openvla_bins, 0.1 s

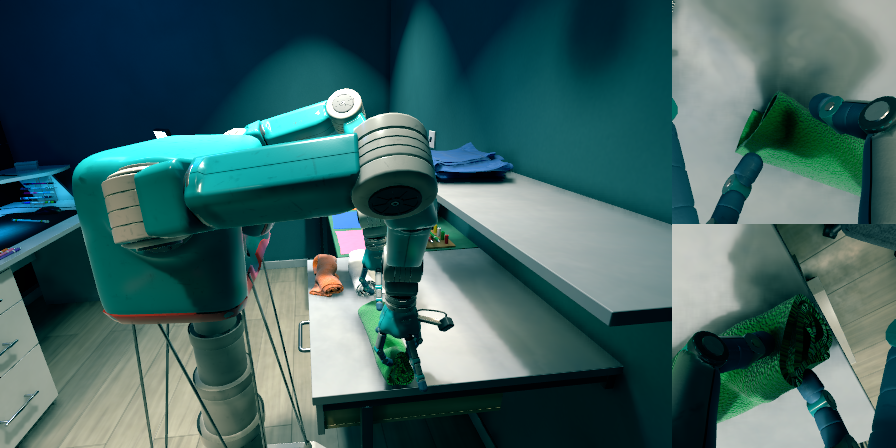R 128 275 718, 3 94 33, -94 13 -30, 23, tips 0 -17 123, 91 0 113, 0 19 122, -91 0 113. L 123 172 911, 16 93 33, 97 -8 -24, 47, tips 0 30 123, 93 0 111, 0 -30 123, -96 0 108. Base. Camera 1298, -3 -94 -33

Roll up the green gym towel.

129 128 128 128 126 130 59 128 125 128 128 128 128 128 131 128 128 128 128 128 128 128 128 128 128 94 128 128 128 128 128 128 128 128 128 128 128 128 128 128 128
